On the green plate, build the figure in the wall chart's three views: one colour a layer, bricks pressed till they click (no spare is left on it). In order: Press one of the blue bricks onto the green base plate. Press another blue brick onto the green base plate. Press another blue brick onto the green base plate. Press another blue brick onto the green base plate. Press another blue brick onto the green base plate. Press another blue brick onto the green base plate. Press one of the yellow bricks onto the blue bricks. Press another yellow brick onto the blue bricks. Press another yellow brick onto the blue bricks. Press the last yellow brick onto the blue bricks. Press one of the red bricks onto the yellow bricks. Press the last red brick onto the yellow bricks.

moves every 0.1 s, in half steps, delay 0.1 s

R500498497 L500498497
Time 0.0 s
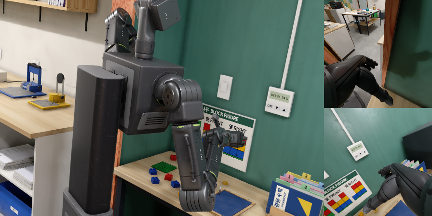C514 R586615627501533595600493501081t513490603i518589604m503590605r489590602l476588586e543632518 L483612696513582556598479507081t513510603i518411604m503411605r489410602l476412586e454518687

B500499505
B499497517
B498495535
B496492550
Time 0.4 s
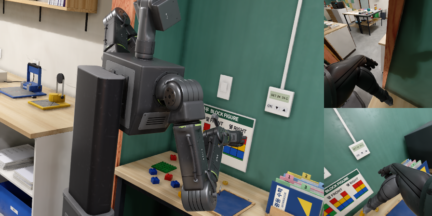C514 R584615631497533594600493506081t513490603i518589604m503590605r489590602l476588586e546632520 L477612695510582557597479512081t513510603i518411604m503411605r489410602l476412586e449518684

R496498496 L496498496 B496490562
B496489568
B496490569
B496490564
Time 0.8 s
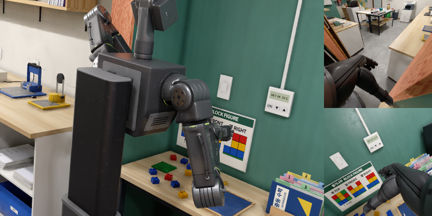C514 R571615645479533592597493525081t513490603i518589604m503590605r489590602l476588586e555632529 L454612687500582558593479530081t513510603i518411604m503411605r489410602l476412586e429518672

B496491555
B497493542
B499496525
B501501512
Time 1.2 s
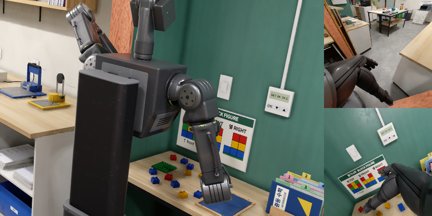C514 R561615653467533589593493537081t513490603i518589604m503590605r489590602l476588586e560632536 L440612680492582557589479541081t513510603i518411604m503411605r489410602l476412586e417518662

B505510514
B510521530
B515532548
B518541560
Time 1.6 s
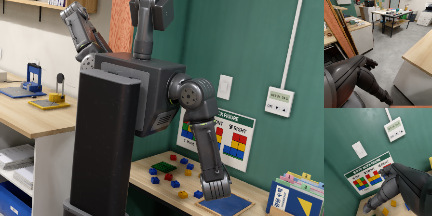C514 R551615666460532586589493544081t513490603i518589604m503590605r489590602l476588586e558632550 L427611683487581557585480549081t513510603i518411604m503411605r489410602l476412586e405518664

B520545565
B520544565
B518539558
B514531545
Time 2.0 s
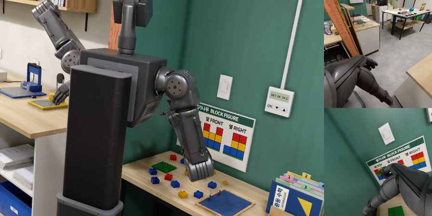C514 R521615693447533578581493558081t513490603i518589604m503590605r489590602l476588586e551632574 L397612689479582553576479562081t513510603i518411604m503411605r489410602l476412586e383518665

B509519528
B503507512
hold
hold
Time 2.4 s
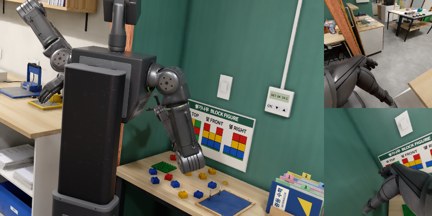C514 R508615700441533574577493564081t513490603i518589604m503590605r489590602l476588586e545632589 L385612688475582552571479567081t513510603i518411604m503411605r489410602l476412586e369518664

R501500499
hold
hold
hold
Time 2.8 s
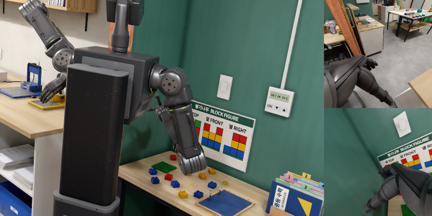C514 R509615701441533574577493564081t513490603i518589604m503590605r489590602l476588586e544632589 L385612688475582552571479567081t513510603i518411604m503411605r489410602l476412586e369518664

hold
hold
R503500497 L503500497
R501508499e500510503 L501508499e501510501
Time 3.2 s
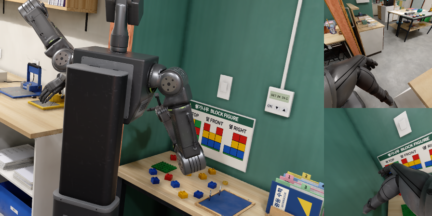C514 R509615700441533574577493564081t513490603i518589604m503590605r489590602l476588586e544632589 L385612688475582552571479567081t513510603i518411604m503411605r489410602l476412586e369518664

R499522499e501522501 L499522499e500522500
R500538497e500538500 L500538497e500538500
R500552497e499548499 L500552497e501552504
R503562497e496554496 L503562497e501560510
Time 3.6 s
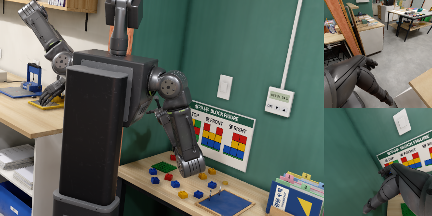C514 R509621700441533574577493564081t513490603i518589604m503590605r489590602l476588586e544637589 L385617688475582552571479567081t513510603i518411604m503411605r489410602l476412586e369524664

R501560499e497554497 L501560499e501560507
R501556499e499554499 L500556497e500556503
R500552497e500554500 L500550497e499554499
R500554497e500554500 L501554496e500556500
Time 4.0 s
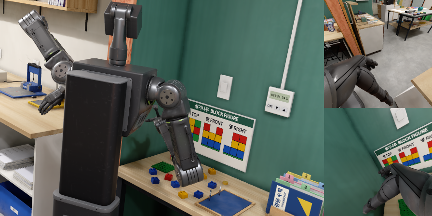C514 R509631701441533574577493564081t513490603i518589604m503590605r489590602l476588586e544646588 L385627688475582552571479567081t513510603i518411604m503411605r489410602l476412586e369533665

R500552497e500554500 L501552496e501556501
R500552497e500554500 L501552499e501554501
R500552497e500554500 L501550499e500552500
R500550497e501554501 L501550499e501552499
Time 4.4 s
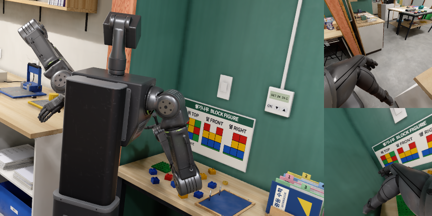C514 R509640701441533574577493564081t513490603i518589604m503590605r489590602l476588586e544655588 L385636688475582552571479567081t513510603i518411604m503411605r489410602l476412586e369542665

R501552499e501554501 L500552497e500554500
R501548499e503554503 L500550497e500552497
R501542499e504552507 L500542497e500546492
R500528497e504540507 L500528497e499532490
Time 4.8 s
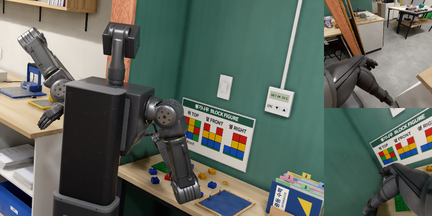C514 R509648701441533574577493564081t513490603i518589604m503590605r489590602l476588586e544664589 L385645688475582552571479567081t513510603i518411604m503411605r489410602l476412586e369551665

Re503522506
hold
hold
hold
hold
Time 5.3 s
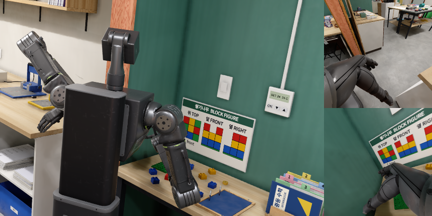C514 R509650700441533574577493564081t513490603i518589604m503590605r489590602l476588586e544667589 L385647688475582552571479567081t513510603i518411604m503411605r489410602l476412586e369553663

Rr500495501l500499500
Ri501500500m501500500r500472498l501485506
Ri502500500m502500500r501448478l504459500
Rr502454460l506448479
Rr501475458l504463462
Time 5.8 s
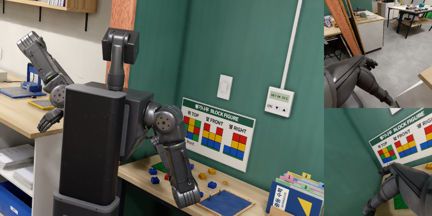C514 R509650700441533574577493564081t513490603i519589604m505590605r491547591l479558591e544667589 L385647688475582552571479567081t513510603i518411604m503411605r489410602l476412586e369553664

Rr501493477l501486466
Rr500499493l500500482
Rr500500498l500500494
R511500503497498497500t500505501i500492501m500495500r500501497l501500498
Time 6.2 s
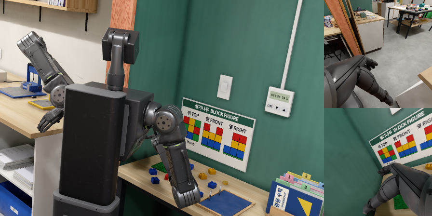C514 R509650700441533574577493564081t513489603i520589604m505590605r491533559l482533551e544667589 L385647688475582552571479567081t513510603i518411604m503411605r489410602l476412586e369553664

R531504511493494490500t500510501i500487501m500489500
R557510520486488483500t500512501i500486501m500488500
R578514530479484476500t500513500i500489500m500488500
R593516534475482472500t500511500i500496500m500489500
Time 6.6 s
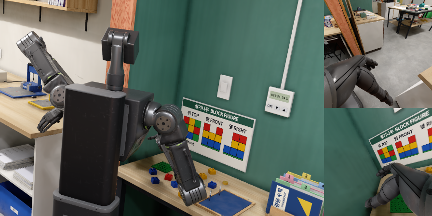C514 R516652703440542568572491569060t513502605i520573606m505577605r491534556l482533550e555662593 L385647688475582552571479567081t513510603i518411604m503411605r489410602l476412586e369553664

R600516538472482469500t500505500i500497500m500495500
R602516539472480466500i500501500
R602516539472480466500t500508500i500496500m500497500r500500499l500500499 L500498497
R602516539473480468500t500501500i500499500m500498500
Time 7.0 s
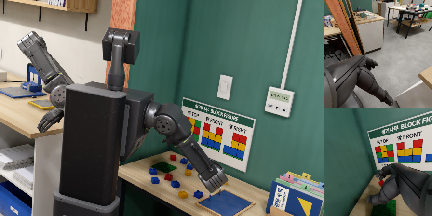C514 R532656710443563553562491578050t513509605i520571606m505571605r491534556l482533550e573647601 L385647688475582552571479567081t513510603i518411604m503411605r489410602l476412586e369553664

R602516539472482469500t500506500i500497500m500496500
R599518539472480469500t500498500i500499500m500499500
R598524538470480468500l500500501
R593534537473480468500m500501500
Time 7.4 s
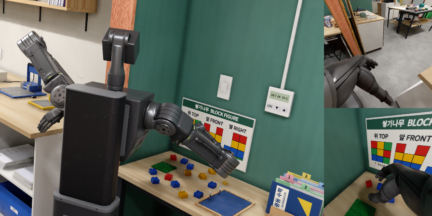C514 R549660716451580535551494586045t513511605i520569606m505568605r491534555l482533550e580635608 L385647688475582552571479567081t513510603i518411604m503411605r489410602l476412586e369553663

R583548535473480468500
R568562528476482470500
R545572520482488479500
R527564510489494486500
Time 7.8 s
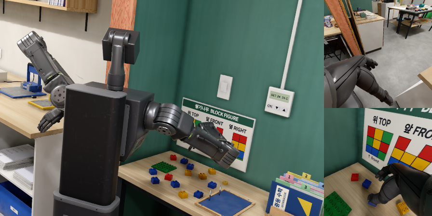C514 R562670721462591518541499591046t513510605i520569606m505569605r491534555l482533550e579631617 L385647688475582552571479567081t513510603i518411604m503411605r489410602l476412586e369553663

R511542503
hold
hold
hold
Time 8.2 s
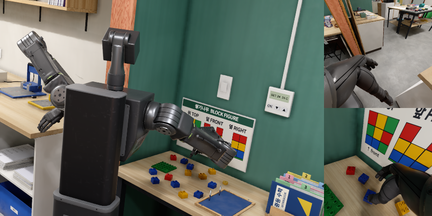C514 R564676721465592516541500591046t513510605i520569606m505569605r491534555l482533550e578633618 L385647688475582552571479567081t513510603i518411604m503411605r489410602l476412586e369553663

hold
hold
hold
R500496497
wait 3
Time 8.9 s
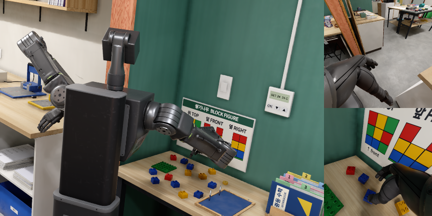C514 R564675721465592516541500591046t513510605i520569606m505569605r491534555l482533550e578633618 L385647688475582552571479567081t513510603i518411604m503411605r489410602l476412586e369553663

R499506496500498500500
R497514494500496500500
R499528493500494500500
R499534496500494500500e496504501
R499536496
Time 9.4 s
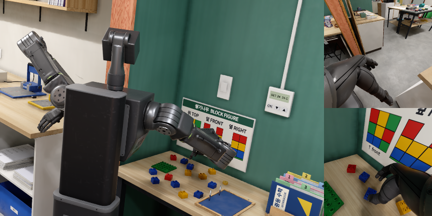C514 R563679721465592515538500592046t513510605i520569606m505569605r491534555l482533550e578634618 L385647688475582552571479567081t513510603i518411604m503411605r489410602l476412586e369553663

R500530497
R499520499
R499508499
hold
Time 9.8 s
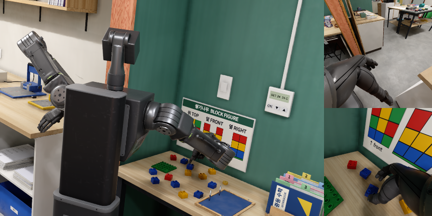C514 R563683721464592514537500593046t513510605i520569606m505569605r491534555l482533550e577634618 L385647688475582552571479567081t513510603i518411604m503411605r489410602l476412586e369553663

hold
R499518499t500503500i500497500m500497500
R499536499t500505500i500495500m500495500
R499544499t500505500m500495500
R500536500t500505500i500495500m500495500
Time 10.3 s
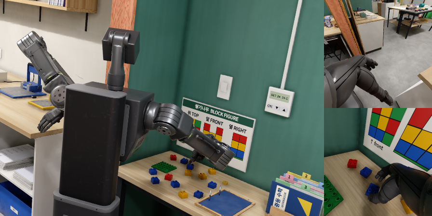C514 R563687721464592514537500593040t513513605i520565606m505565605r491534555l482533550e575636619 L385647688475582552571479567081t513510603i518411604m503411605r489410602l476412586e369553663

R499522499t500504500i500494500m500495500
Rt500504500i500494500m500495500
R500502497t500504500i500494500m500495500
Rt499500500i500498500m500495500
